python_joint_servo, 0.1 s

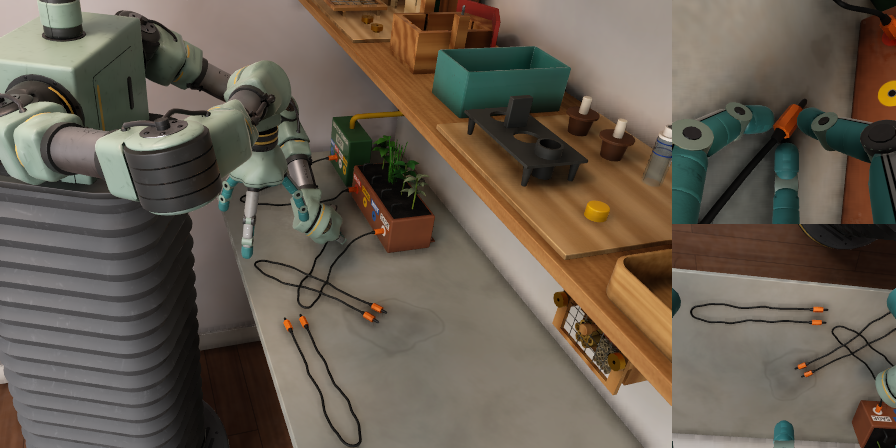R joints 107 35 -96 125 -109 103 146, 385 -124 1150, 0 0 -100, 0 100 0, 142, tips 0 -82 147, 71 41 147, -71 41 147. L joints 56 31 -103 82 77 -127 14, 470 370 817, 13 77 -62, 11 62 78, 21, tips 0 19 146, 17 -7 146, -16 -7 146. Torso joints 490. Base. Camera 582 -1016 1765, -6 83 -56, 99 12 7
right.servo_j([1.865, 0.605, -1.674, 2.174, -1.897, 1.797, 2.557])
right.gripper.move(0.142)
right.move_thumb(0.000, -0.082, 0.147)
right.move_index(0.071, 0.041, 0.147)
right.move_middle(-0.071, 0.041, 0.147)
left.servo_j([0.977, 0.543, -1.798, 1.433, 1.349, -2.210, 0.239])
left.gripper.move(0.021)
left.move_thumb(0.000, 0.019, 0.146)
left.move_index(0.017, -0.007, 0.146)
left.move_middle(-0.016, -0.007, 0.146)
torso.move(0.490)
base.move(0.000, 0.000, 0.000)

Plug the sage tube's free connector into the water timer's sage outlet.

right.servo_j([1.864, 0.603, -1.674, 2.172, -1.897, 1.797, 2.555])
left.servo_j([0.975, 0.543, -1.798, 1.430, 1.346, -2.204, 0.236])
left.gripper.move(0.012)
left.move_index(0.007, -0.004, 0.146)
left.move_middle(-0.005, -0.003, 0.145)
